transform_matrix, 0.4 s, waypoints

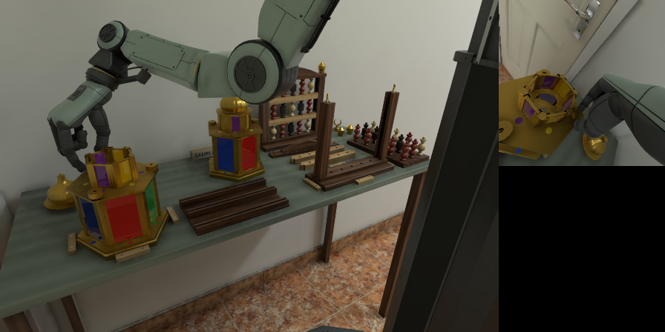R 632 -61 154, 1 1 -100, 54 84 2, 9, tips 16 36 148, 22 74 150, 8 54 84, -13 50 75. Base. Camera 201 469 423, 14 -89 -43, -99 -15 -1
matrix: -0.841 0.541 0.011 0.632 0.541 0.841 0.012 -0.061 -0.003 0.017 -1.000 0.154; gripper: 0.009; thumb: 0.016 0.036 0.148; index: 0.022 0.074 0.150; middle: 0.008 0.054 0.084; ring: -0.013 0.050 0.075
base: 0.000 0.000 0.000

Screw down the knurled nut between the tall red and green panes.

matrix: -0.839 0.544 0.012 0.632 0.544 0.839 0.011 -0.062 -0.004 0.016 -1.000 0.155; gripper: 0.016; thumb: 0.020 0.031 0.148; index: 0.021 0.079 0.150
